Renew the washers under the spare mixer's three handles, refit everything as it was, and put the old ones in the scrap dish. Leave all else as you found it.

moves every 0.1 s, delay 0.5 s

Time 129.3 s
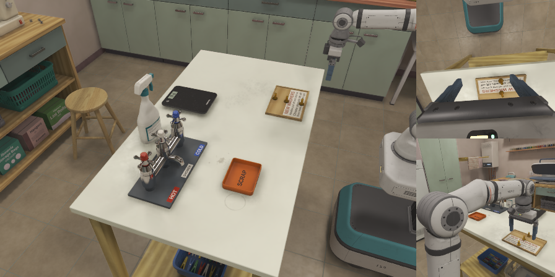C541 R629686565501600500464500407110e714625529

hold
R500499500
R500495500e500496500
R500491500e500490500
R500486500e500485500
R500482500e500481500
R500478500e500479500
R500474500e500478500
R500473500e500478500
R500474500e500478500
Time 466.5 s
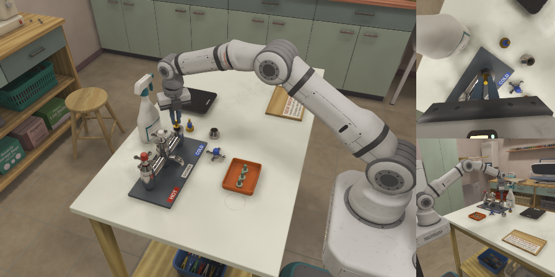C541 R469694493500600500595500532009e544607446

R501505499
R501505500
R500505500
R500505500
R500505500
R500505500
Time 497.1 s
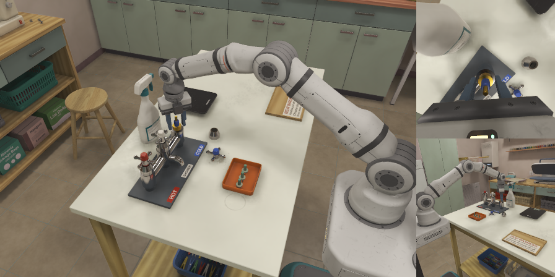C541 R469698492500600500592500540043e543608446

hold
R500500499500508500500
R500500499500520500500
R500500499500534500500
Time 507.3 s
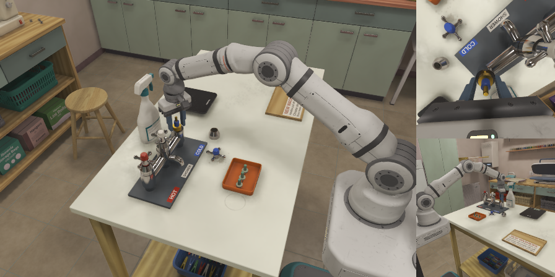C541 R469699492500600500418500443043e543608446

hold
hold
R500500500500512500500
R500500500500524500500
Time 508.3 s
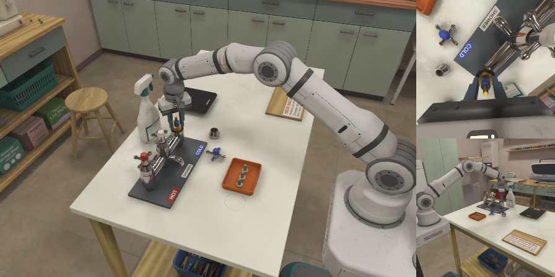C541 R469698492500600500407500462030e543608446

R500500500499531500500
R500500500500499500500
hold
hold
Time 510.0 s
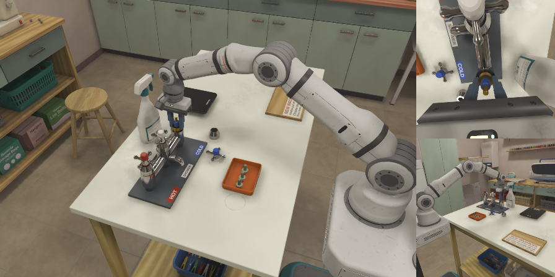C541 R469699492501600500409500541030e543608446

R500501500
hold
R500498500
R500491500
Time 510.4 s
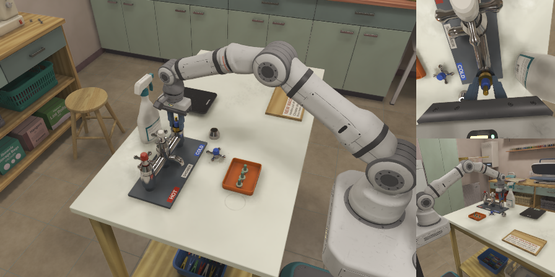C541 R469699492501600500410500544030e543608446

R501484500500502500515
R506482502500505500500
R512487505500508500500
R521499510500511500500
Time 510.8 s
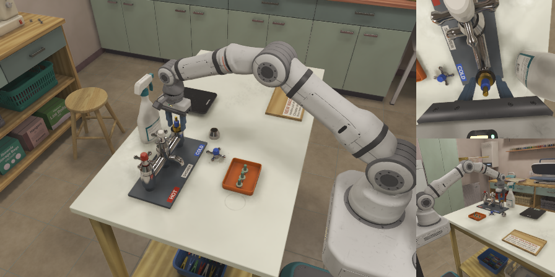C541 R469699492501600500412500547046e543608446

R529510514500513500500
R536519517500514500500
R540523518500515500500
R541526519500515500500
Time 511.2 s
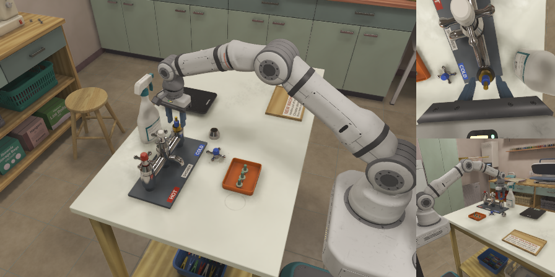C541 R470694492501600500414500550049e544606445

R540525519500514500500
R536523517500513500500
R531519514500511500500
R523514510500508500500
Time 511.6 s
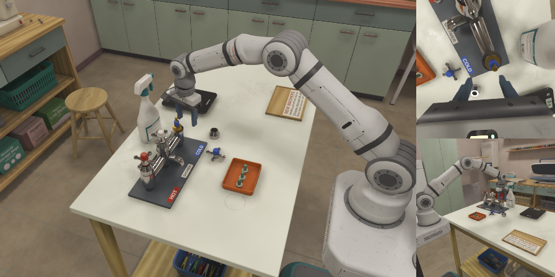C541 R481697498501600500424500565061e549601448

R515509506500505500500
R507504503
R502501501
hold
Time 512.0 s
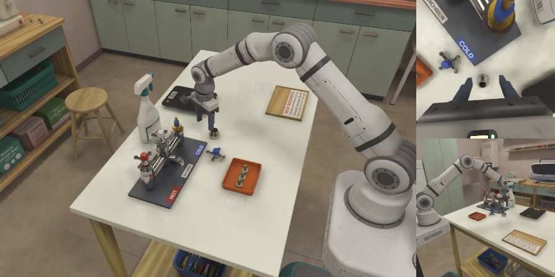C541 R497707505500600500439500579061e556599453

hold
hold
R500507499500501500500
R500515499
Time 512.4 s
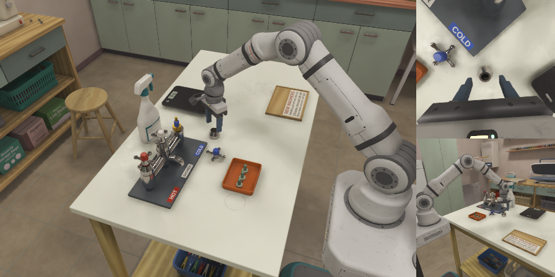C541 R504712508500600500445500584061e558599456

R500522499500501500500
R500522499
R501518499
R500512500
R500506500
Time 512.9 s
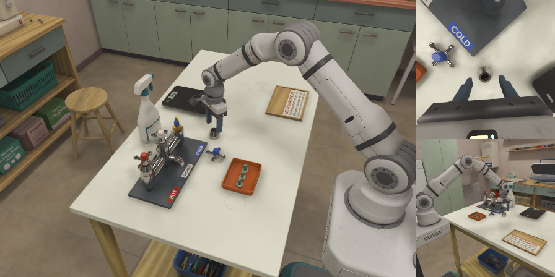C541 R504713508500600500446500584061e558599456

R500502500
hold
R500500500500500500479
hold
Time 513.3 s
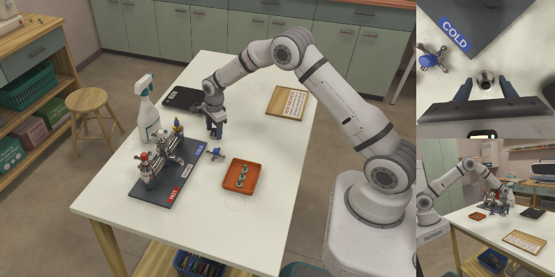C541 R504722508500600500446500584061e556604458

hold
hold
hold
hold
hold
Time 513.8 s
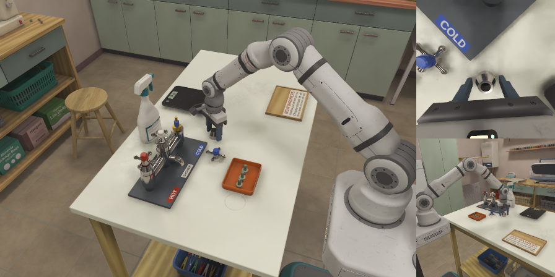C541 R504723508500600500446500584061e555605458

R501499500500500500495
hold
hold
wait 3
R499491500
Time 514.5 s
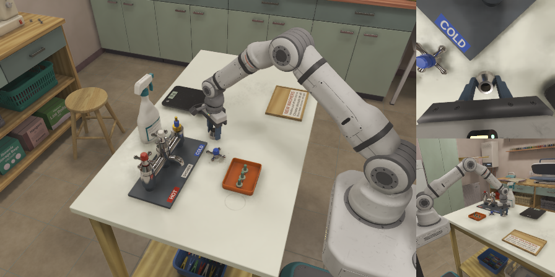C541 R504723508501600500446500584044e555605458

R498480500500499500500
R494466497500498500500
R489457494500496500500
R480453490500495500500
R472453487500495500500
R465457484500495500500
R461460482500494500500
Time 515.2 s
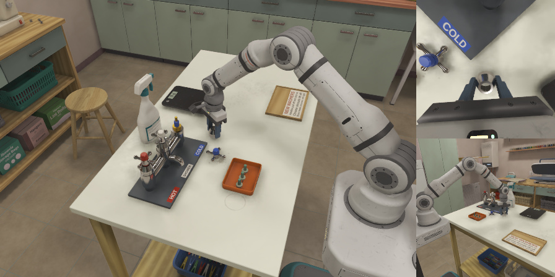C541 R504719508500600500446500584044e556603458

R458463481500494500500
R458466481500495500500
R461473482500496500500
R467482485499495500500
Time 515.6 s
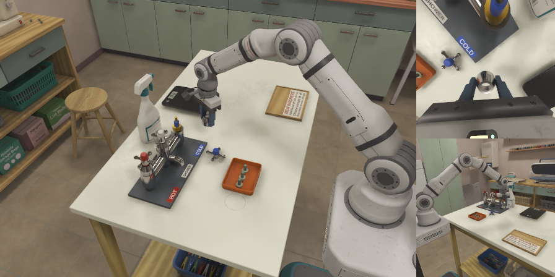C541 R496701504500600500441500581044e557596451

R478496490
R489508495500497501500
hold
hold
